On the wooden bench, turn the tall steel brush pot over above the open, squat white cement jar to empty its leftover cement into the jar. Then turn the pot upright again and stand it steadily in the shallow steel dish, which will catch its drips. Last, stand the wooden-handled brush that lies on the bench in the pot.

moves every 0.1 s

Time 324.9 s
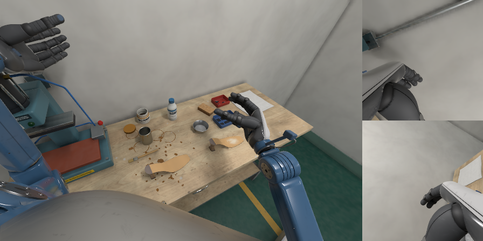C545 R546595369423487562561511579117t522497677i533633678m508637678r486557594l470555585e602664219 L403531387567482572562460433136t521515675i530352677m506351678r482350673l460353646e377640303

R465521504498496493500t500510499i500494500m500489500
R459524504498495493500t500509500i500495500m500495500
R457527505498495492500t500503500i500497500m501495500e490503513
R456527505497495492500i500499500m501499500e490502515
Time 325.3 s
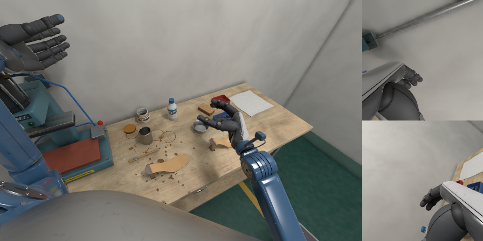C545 R529607371418497557557507582101t522505677i533627678m509628678r486557594l470555585e597665222 L403531387567482572562460433136t521515675i530352677m506351678r482350673l460353646e378640303

R456527505497495492500t500504500i500498500m500497500r500500499l500500499e488502516
R456527505497495492500t499500500i500499500m500499500l501500500e487502516
R456528505497495492500l500500501e486502516
R456527505498495492500t500499500m500499500l500500501e485502517
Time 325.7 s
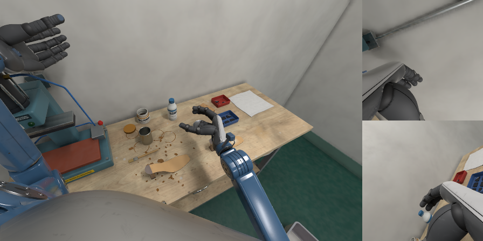C545 R510619374414509551551504586099t521506677i533626678m509627678r486557593l470555585e591666228 L403531387567482572562460433136t521515675i530352677m506351678r482350673l460353646e378640303

R456527505498496492500t500501500e484502518
R457528506497496492500e483501520
R457529507497495492500
R457529507497495491500
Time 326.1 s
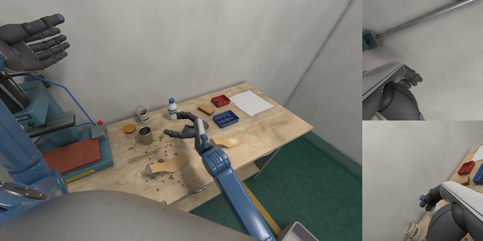C545 R491632377413520545546502589098t521506677i533626678m509626678r486557593l470555585e584667235 L403531387567482572562460433136t521515675i530352677m506351678r482350673l460353646e378640303

R457528508497495491500
R458528508497495492500
R460528509497495492500e484496526
R465526509497496492500e486495525
